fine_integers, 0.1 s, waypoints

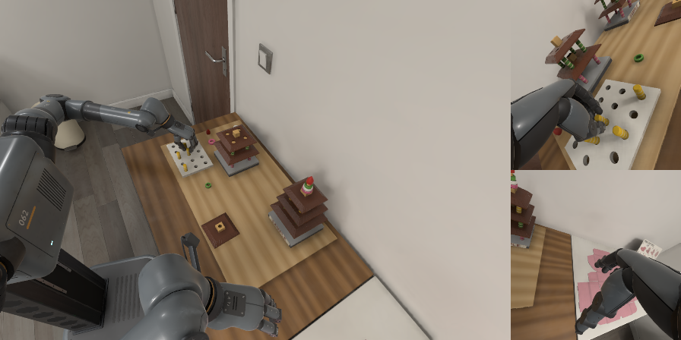R 561 -340 1095, 0 -1 -100, 96 -30 0, 96, tips 17 -13 122, 29 106 123, 6 107 125, -18 107 121. L 467 375 858, 2 0 -100, -97 25 -2, 11, tips 17 -32 123, 25 -60 125, 6 -58 125, -13 -40 67. Base. Camera 530 -440 1664, 19 61 -77, 97 -24 5
56098,-34009,109474,25211,18585,-72,9600,1686,-1269,12194,2906,10596,12350,560,10700,12461,-1797,10679,12108,46667,37451,85769,-19180,24724,-151,1092,1704,-3161,12329,2470,-6025,12460,560,-5783,12455,-1310,-4020,6652,0,0,0

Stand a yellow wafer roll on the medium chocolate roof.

56064,-34100,109473,25135,18698,-77,9600,1682,-1266,12195,2905,10593,12350,560,10697,12462,-1797,10676,12109,46673,37450,86350,-19305,24647,-150,551,1695,-3124,12339,2457,-5900,12377,560,-5124,12458,-1315,-3969,6664,-12,3,7
